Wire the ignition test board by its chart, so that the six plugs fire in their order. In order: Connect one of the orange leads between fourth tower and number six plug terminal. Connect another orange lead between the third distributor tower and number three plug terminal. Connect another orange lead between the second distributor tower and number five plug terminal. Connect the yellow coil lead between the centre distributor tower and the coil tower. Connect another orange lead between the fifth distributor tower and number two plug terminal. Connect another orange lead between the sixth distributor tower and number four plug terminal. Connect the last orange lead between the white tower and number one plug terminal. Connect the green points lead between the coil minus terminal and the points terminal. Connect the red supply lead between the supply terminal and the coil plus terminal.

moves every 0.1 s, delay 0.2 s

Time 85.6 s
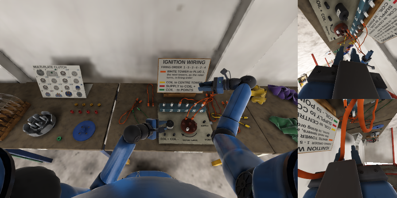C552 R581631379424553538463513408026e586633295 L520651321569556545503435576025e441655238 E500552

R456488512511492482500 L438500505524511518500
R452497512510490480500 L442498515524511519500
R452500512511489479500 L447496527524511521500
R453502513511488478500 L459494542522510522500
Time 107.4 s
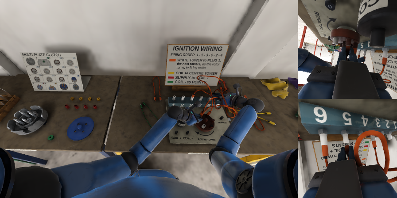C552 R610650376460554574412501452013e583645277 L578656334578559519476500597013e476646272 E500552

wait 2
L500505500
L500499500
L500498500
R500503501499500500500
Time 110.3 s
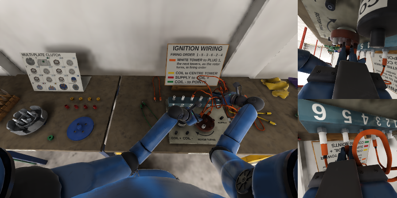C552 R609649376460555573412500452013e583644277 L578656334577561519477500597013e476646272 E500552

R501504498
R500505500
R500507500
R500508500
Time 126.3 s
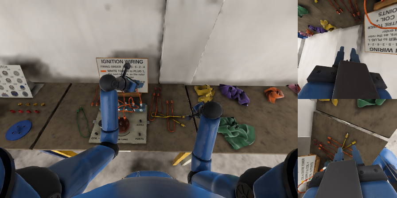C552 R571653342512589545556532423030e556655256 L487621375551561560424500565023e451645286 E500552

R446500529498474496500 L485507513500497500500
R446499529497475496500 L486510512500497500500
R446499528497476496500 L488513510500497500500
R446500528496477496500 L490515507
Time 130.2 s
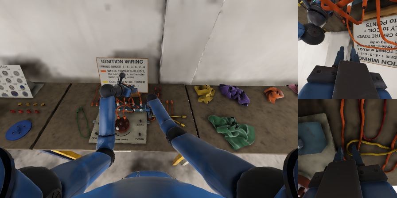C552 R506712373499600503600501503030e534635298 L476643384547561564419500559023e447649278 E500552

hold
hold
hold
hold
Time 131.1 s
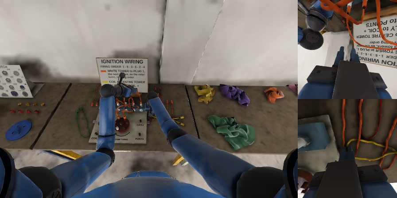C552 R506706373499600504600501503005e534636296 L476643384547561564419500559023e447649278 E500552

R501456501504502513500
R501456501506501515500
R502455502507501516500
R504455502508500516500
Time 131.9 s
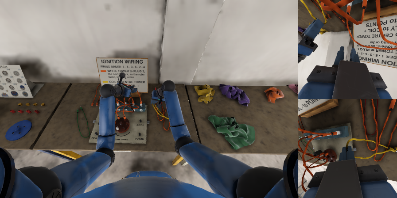C552 R507667374461590522592539504005e545644288 L476643384547561564419500559023e447649278 E500552

R506455502513495513500
R505454502514494512500
R505454502514493510500
R506454502513493509500
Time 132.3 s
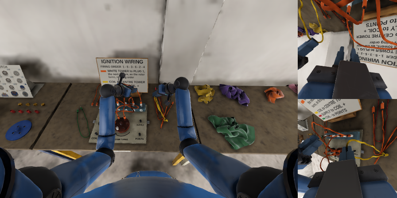C552 R509647375441574533581556519005e550645287 L476643384547561564419500559023e447649278 E500552

R507454501513493507500
R507456501512494506500
R507459501510495504500
R505467500507496503500
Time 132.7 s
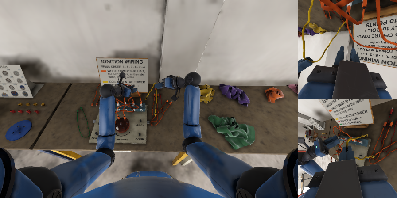C552 R512627376428557540570560539005e554643290 L476643384547561564419500559023e447649278 E500552

R504475500505497502500
R502486500
hold
hold
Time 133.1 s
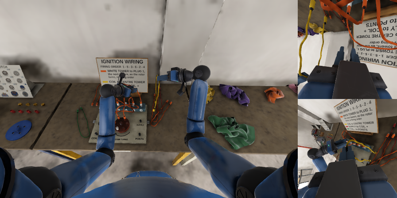C552 R515611376423549542564557551005e557639296 L476643384547561564419500559023e447649278 E500552

hold
hold
R503501500501499499500
R517505501503499493500
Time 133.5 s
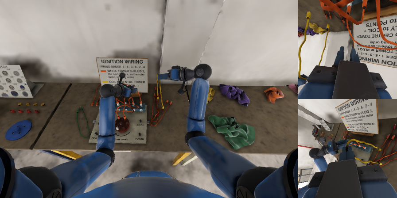C552 R515611376423549542564558551005e557639296 L476643384547561564419500559023e447649278 E500552

R532509503506499485500
R543513504510496477500
R548515505512493471500
R547514506514493469500
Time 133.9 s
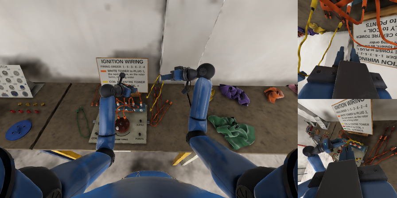C552 R524614377431557544571543556005e560638297 L476643384547561564419500559023e447649278 E500552

R544512506517492469500
R541510505517490469500
R539510504515489468500
R537511503512488468500
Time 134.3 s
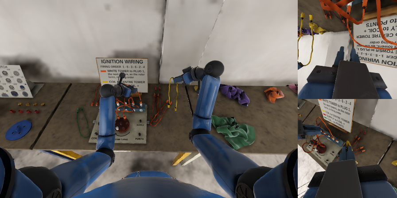C552 R542619379452572550573501568005e562637298 L475643384547561564419500559023e447649278 E500552

R535513502509486467500
R533516499505485467500
R530521495501484468500
R521530486497483471500
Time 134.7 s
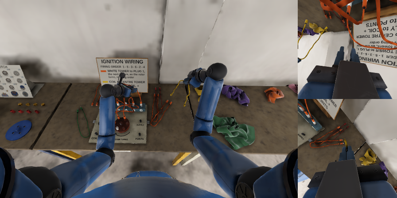C552 R561625381481579558543454578005e563639295 L476643384547561564419500559023e447649278 E500552

R512537476494485475500
R505537462495491485500
R501534450496497495500
R500530445497500499500
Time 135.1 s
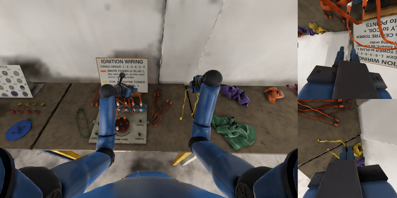C552 R569637375500585552506448585005e560644288 L475643384547561564419500559023e447649278 E500552

R500529444496500500500
R499533445493500500500
R499538448490500500500
R499542451487500501500
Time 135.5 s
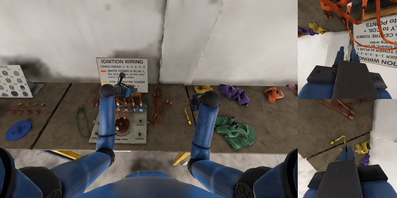C552 R569653349503588547501453588005e556654260 L476643384547561564419500559023e447649278 E500552

R499545454485500501500
R499550458483500502500
R499553463482499503500
R499555467481499503500
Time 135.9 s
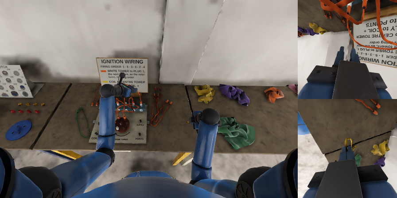C552 R569672328502596528502472596005e553656242 L476643384547561564419500559023e447649278 E500552

R499556473482500503500
R499553483489500502500
R500547492496500501500
R500538496
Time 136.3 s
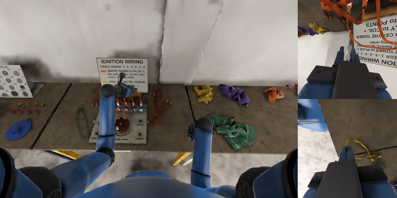C552 R568697314497600502502498600005e552655237 L476643384547561564419500559023e447649278 E500552

R500529498
R500515499
R500504500
hold
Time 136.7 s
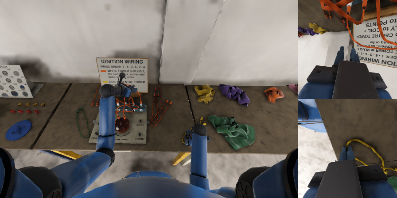C552 R568712313496600500502500600005e552655235 L476643384547561564419500559023e447649278 E500552

hold
R500500500500500500520
hold
hold
hold
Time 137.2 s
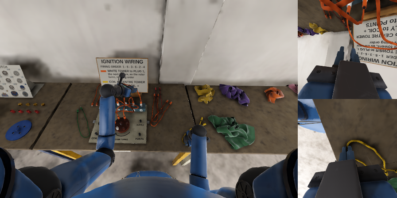C552 R568713313496600500502500600005e551655235 L476643384547561564419500559023e447649278 E500552

hold
hold
hold
hold
R500492500 L505489496504506505503
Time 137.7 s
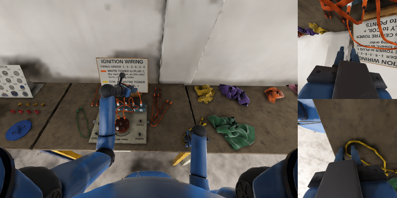C552 R568713313496600500502500600025e551655235 L476643384547561564419500559023e447649278 E500552

R500483500 L509478493507513511500
R500476500 L511473491509518515500
R501474501 L511473490511522518500
R501473505500504499500 L511475490512524519500
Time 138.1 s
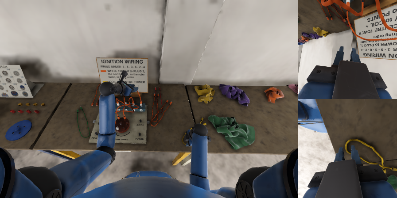C552 R568706313497600501502499600025e552655235 L479636381548562562431483571026e448648282 E500552

R502474509501510497500 L512477490513525519500
R502483513503515497500 L513479489514525519500
R503492515504519496500 L514481488514525519500
R503498515504521496500 L516484486514525519500
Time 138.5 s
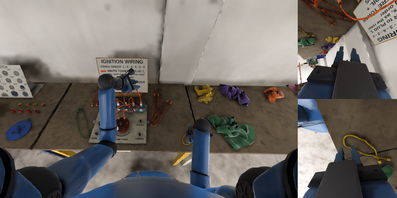C552 R569696317500600503515497599025e553655238 L484625377552565556470452583026e449644288 E500552

R502501513504520497500 L519489484514525518500
R502503512504518498500 L520492483514526517500
R502503512504516498500 L522495482514525517500
R502503511504514498500 L522497481513522516500
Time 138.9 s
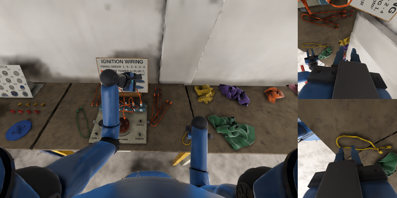C552 R570696323507599508544490589025e553656241 L492620370554568550518433572026e453642291 E500552

R502503509504511499500 L521498482511520513500
R502503508503509499500 L518499484508516510500
R501502508503507499500 L515500487506511507500
R500501505502504500500 L509500493503506504500
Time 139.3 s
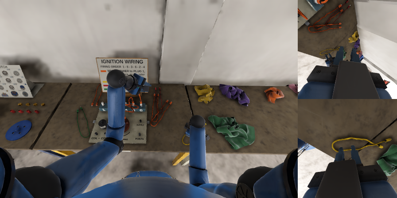C552 R571698327510599511558485580025e553656242 L500619363554571546548429552026e457642291 E500552

hold
hold
hold
L500500499
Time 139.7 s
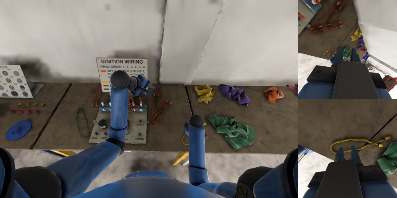C552 R571698328511599513562483577025e554656243 L503619360553572545556430545026e459642290 E500552

hold
B500494500
B500483500
B500472500
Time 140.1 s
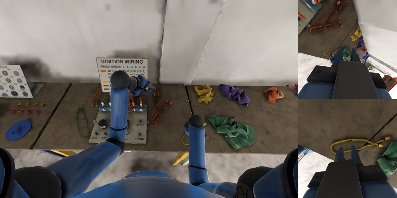C552 R571698328511599513562483577025e554656243 L503619360553572545556430545026e459642290 E500552

B499463500
B499455500
B499450500
B499449501
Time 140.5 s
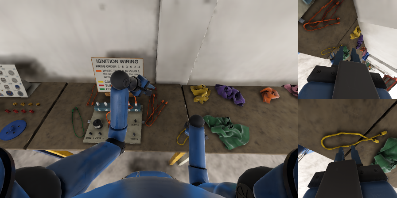C552 R571698328512598513562483577025e552656243 L504619360554571545555430545026e458642290 E500552

B499451501
B500455500
B500462500
B500471500
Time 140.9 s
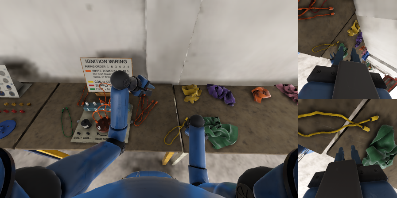C552 R571698328511599513562483577025e550656243 L503619360553572545556430545026e456642290 E500552

B499481500
hold
hold
hold
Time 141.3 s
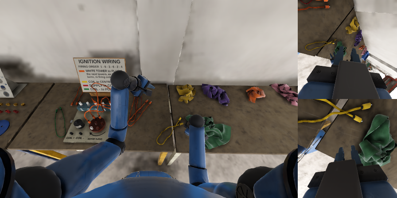C552 R570698328511599513562483577025e551656243 L503619360553572545556431545026e457642290 E500552

hold
hold
hold
hold
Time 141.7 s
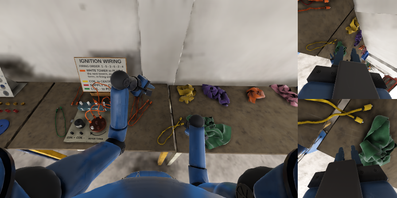C552 R572698328512598513562483577025e555656243 L504619360554571545555430545026e460642290 E500552

hold
hold
hold
R498498508502506500500 L504513502502505502500
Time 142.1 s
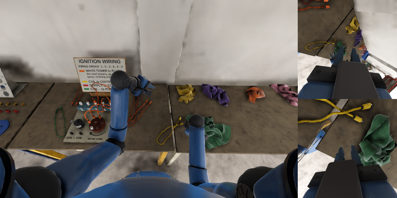C552 R571698328511599513562483577025e553656243 L503619360553572545556430545026e459642290 E500552

R498496516505514499500 L510527505505510505500
R497494520507519499500 L514537507508516508500
R497494521508523500500 L515543508511521510500
R497494522510525500500 L515545508513525511500
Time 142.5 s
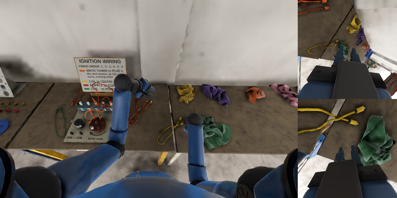C552 R570697333514598516571479567025e554656245 L506627362554572543564431535026e459644287 E500552

R496494520512526501500 L514544507514526512500
R496494519513526502500 L514541506515526512500
R497494519513526502500 L513539506515526512500
R498494519514526503500 L513539507515527512500
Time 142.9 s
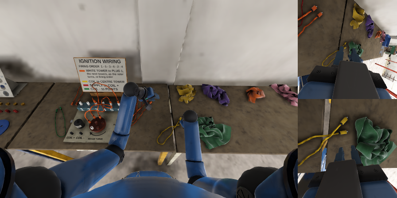C552 R569694342521595525591472531025e554655249 L513647365556574536581441495026e458647281 E500552

R497495520515525505500 L513539507515527511500
R497495521515524506500 L513539507515527511500
R496494521516524506500 L513539507516526511500
R496494522516523507500 L514541507516526511500
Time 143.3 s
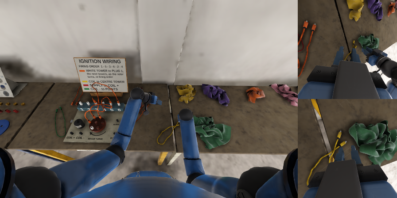C552 R567692351528590535596475488025e553655252 L518664368557577530578462450026e459647280 E500552

R495496522515521508500 L514543507515526510500
R495500522514517507500 L513541507512522509500
R496504521512514506500 L512537507510517507500
R497510513507508504500 L510530506508513505500
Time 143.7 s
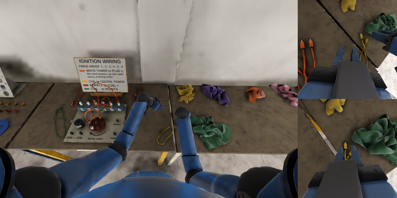C552 R565690362533583546586494450025e553655256 L525685372555580525553490416026e462645284 E500552

R499514505 L507521504505508503500
R500510501 L504510502502504502500
L501502500501501501500
L500499500
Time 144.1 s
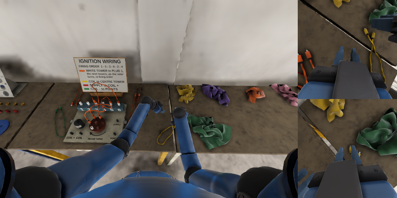C552 R565695366533581548583500444025e552654258 L528695373554581524541499409026e464643286 E500552

hold
R499502498499500501500
R498515494493503505500
R496528490488505508500
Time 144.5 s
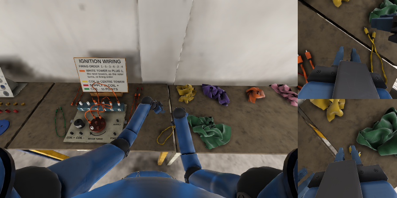C552 R565696366533581548583500444025e552655258 L529695374554581524540500409026e465643287 E500552

R495532490488505508500
R496531491491504507500
R497524493495502504500
R498516496
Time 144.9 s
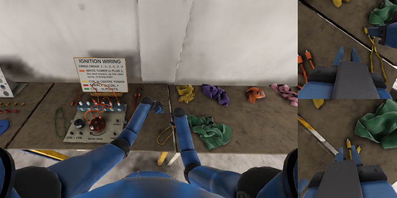C552 R563709361526591532578500438025e553654263 L529695374554581524541500409026e465643287 E500552

R498507498
R499502499
hold
hold
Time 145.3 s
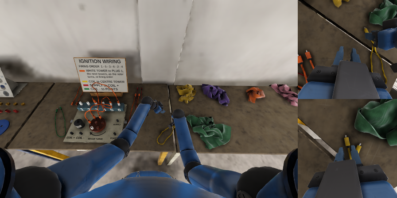C552 R562713360525592531578500438025e553654263 L529695374554581524541500409026e465643287 E500552

R500499500500500500475
R500499500
hold
hold
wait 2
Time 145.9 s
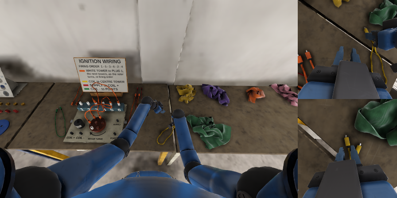C552 R562713360525592531578500438015e552654263 L529695374554581524541500409026e465643287 E500552

R500500500
hold
hold
R500500500500500500525
hold
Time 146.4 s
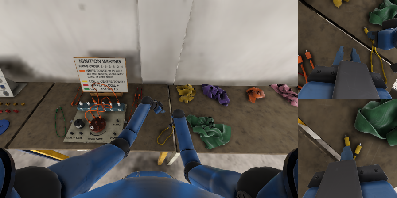C552 R562713360525592531578500438000e552654263 L529695374554581524541500409026e465643287 E500552

hold
R500499500
hold
hold
hold
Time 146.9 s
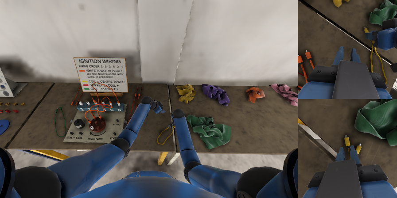C552 R562713361525592531578500438025e552654263 L529695374554581524541500409026e465643287 E500552

hold
R500498500
R501489501
R503479503
R504473504
R503472504
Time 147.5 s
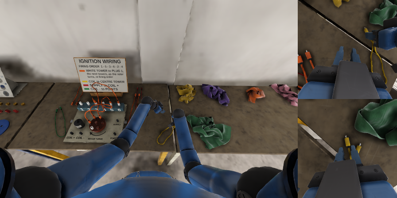C552 R562710361525592531578500438025e553654263 L529695374554581524541500409026e465643287 E500552

R503476504
R503482503
R502490501
hold
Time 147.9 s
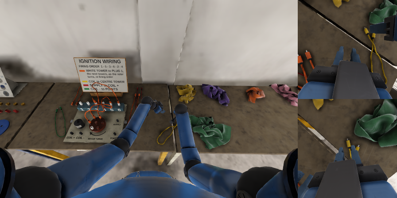C552 R564699363525592531578500438025e553653265 L529695374554581524541500409026e465643287 E500552

hold
hold
R498512499499500501500
R497524498498499502500
R497527497499498502500
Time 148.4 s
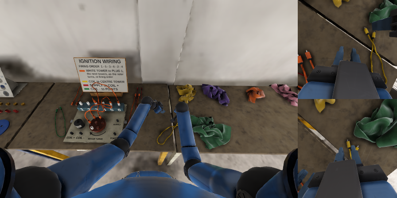C552 R564697363525592531578500438025e553653265 L529695374554581524541500409026e465643287 E500552

R497525497
R497519497
R498512497
R499506498
